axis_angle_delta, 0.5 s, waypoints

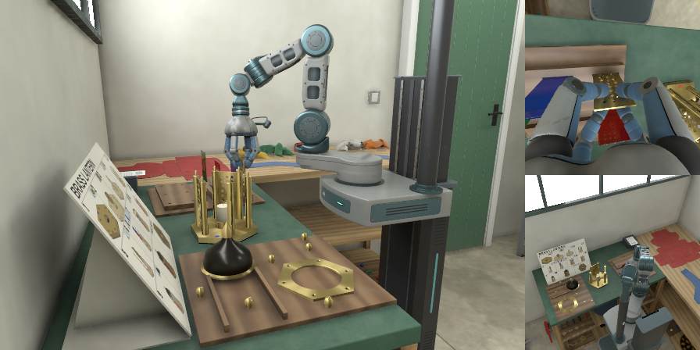R 399 -186 133, 5 18 -98, 65 74 17, 20, tips 0 -20 157, 20 0 157, 0 19 157, -20 0 157. Base. Camera 693 1013 394, -28 -93 -24, -96 30 -1

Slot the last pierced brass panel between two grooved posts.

position: -0.1 0.0 -0.9; gripper: 0.4; thumb: 0.0 0.8 0.0; index: -0.9 0.0 0.0; middle: 0.0 -0.7 0.0; ring: 0.8 0.0 0.0
base: 0.0 0.0 0.0
